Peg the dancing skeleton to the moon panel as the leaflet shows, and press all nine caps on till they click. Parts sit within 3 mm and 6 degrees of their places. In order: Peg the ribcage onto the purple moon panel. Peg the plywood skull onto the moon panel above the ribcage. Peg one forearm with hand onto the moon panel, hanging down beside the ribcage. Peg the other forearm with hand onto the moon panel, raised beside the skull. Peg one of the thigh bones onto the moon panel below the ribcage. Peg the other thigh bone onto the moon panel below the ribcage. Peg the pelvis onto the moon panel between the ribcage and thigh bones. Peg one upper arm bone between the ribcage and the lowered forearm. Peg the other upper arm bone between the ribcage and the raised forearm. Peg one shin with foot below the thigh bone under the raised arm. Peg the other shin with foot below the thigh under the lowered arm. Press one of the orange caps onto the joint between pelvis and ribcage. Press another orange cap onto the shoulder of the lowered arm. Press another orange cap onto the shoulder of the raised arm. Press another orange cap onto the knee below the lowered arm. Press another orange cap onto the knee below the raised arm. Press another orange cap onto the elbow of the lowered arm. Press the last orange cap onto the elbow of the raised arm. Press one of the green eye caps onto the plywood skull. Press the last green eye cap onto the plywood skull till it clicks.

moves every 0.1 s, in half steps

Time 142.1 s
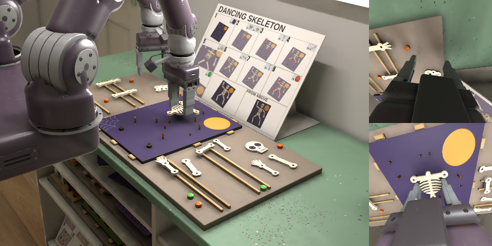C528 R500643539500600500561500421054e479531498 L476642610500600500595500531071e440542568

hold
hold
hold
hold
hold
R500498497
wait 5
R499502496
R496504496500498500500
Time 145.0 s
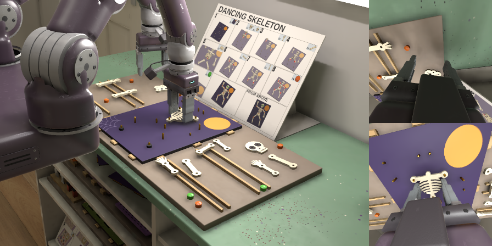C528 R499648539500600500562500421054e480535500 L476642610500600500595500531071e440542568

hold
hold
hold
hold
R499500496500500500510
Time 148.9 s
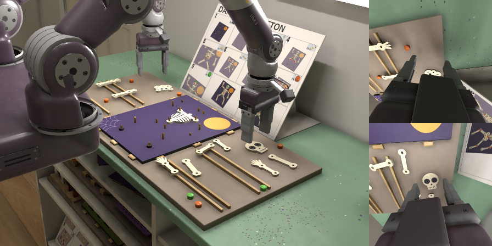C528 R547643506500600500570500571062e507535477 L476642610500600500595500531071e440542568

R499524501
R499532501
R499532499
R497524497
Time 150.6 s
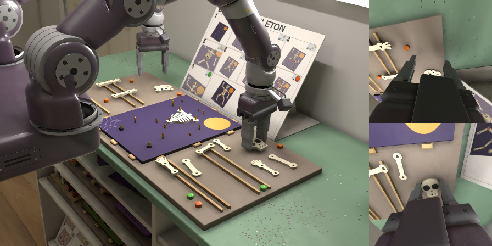C528 R546648507500600500573500569047e507538479 L476642610500600500595500531071e440542568

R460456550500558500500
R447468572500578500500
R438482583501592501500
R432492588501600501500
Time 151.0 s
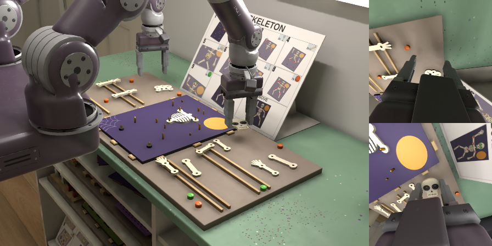C528 R537642519501600500595499530047e499535486 L476642610500600500595500531071e440542568

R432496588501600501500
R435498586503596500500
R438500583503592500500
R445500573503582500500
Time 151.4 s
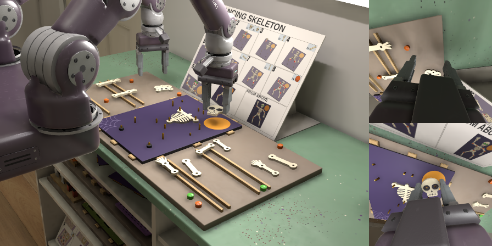C528 R522641540501600499588499453047e491538496 L476642610500600500595500531071e440542568

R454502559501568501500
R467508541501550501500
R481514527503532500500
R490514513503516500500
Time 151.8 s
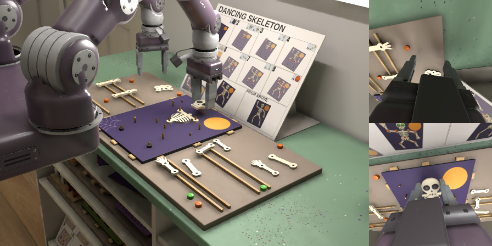C528 R514643550500600500563500423047e487542501 L476642610500600500595500531071e440542568

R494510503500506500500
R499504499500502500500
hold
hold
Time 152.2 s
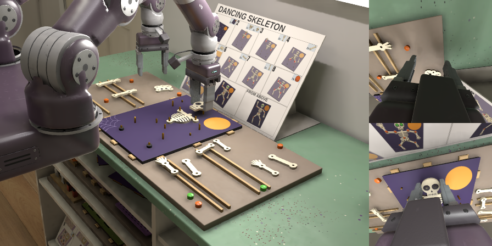C528 R514645550500600500561500421047e487544502 L476642610500600500595500531071e440542568

hold
hold
hold
R501496496
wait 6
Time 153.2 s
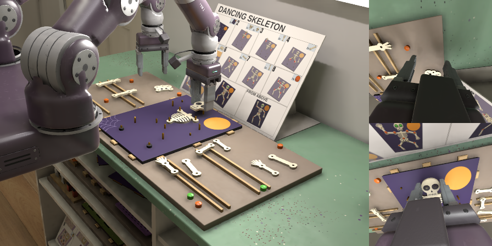C528 R514644550500600500561500421047e487544502 L476642610500600500595500531071e440542568

R499502499
R499506499
R500508497
R500508497
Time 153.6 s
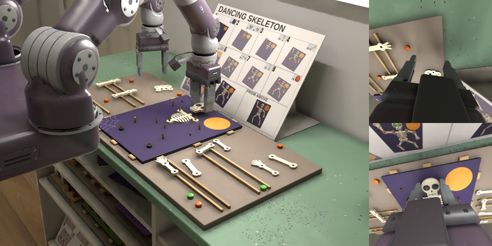C528 R514646550500600500561500421047e487545502 L476642610500600500595500531071e440542568

R500510497
R497510497
R497512497
R500512497
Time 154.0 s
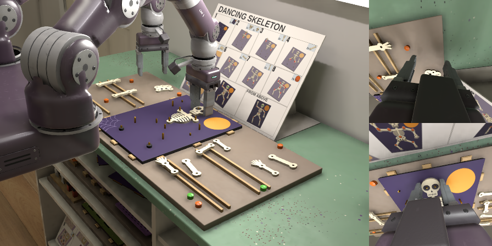C528 R514649550500600500561500421047e487546503 L476642610500600500595500531071e440542568

hold
hold
hold
R500500497500500500510
R500500497500500500507
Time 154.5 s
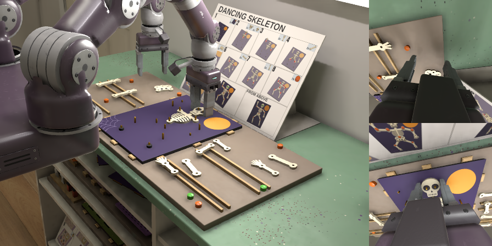C528 R514649550500600500561500421047e487547503 L476642610500600500595500531071e440542568

hold
hold
R497490497
R497474497
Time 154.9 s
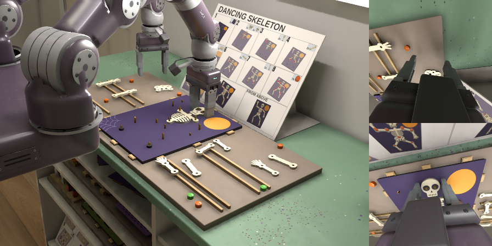C528 R514649550500600500561500421054e487547503 L476642610500600500595500531071e440542568

R504464487500506500500
R516462468500518500500
R530472440500534500482
R546486410500552500500
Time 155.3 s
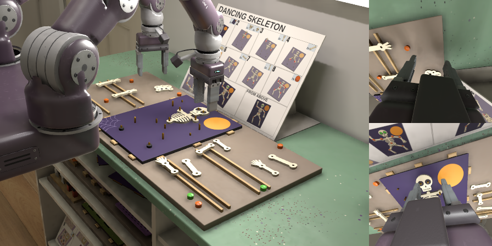C528 R517642544500600500550500414046e489539498 L476642610500600500595500531071e440542568

R556496389500566500500
R561498379500572500500
R562500378500574500500
R564502376500574500500
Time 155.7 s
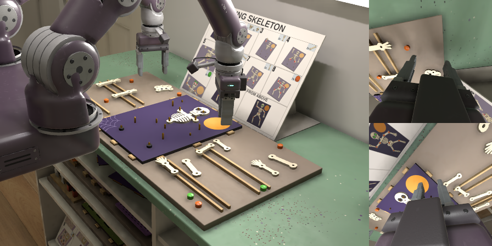C528 R530642520500600501502501400036e497532485 L476642610500600500595500531071e440542568

R564502376497574500500
R562502378497574500500e547490440 Le501506501
R559504383499570499500
R555504393499564499500
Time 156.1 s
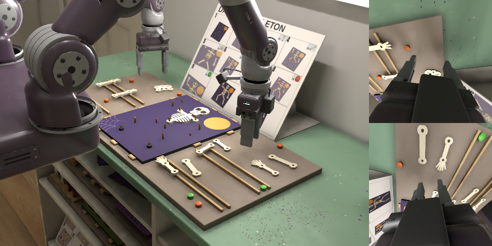C528 R544642495500600501451500413036e506530472 L476642610500600500595500531071e440542568

R543504413499552499500
R533502434499540499500
R522500456499526499500
R512498478499514499500
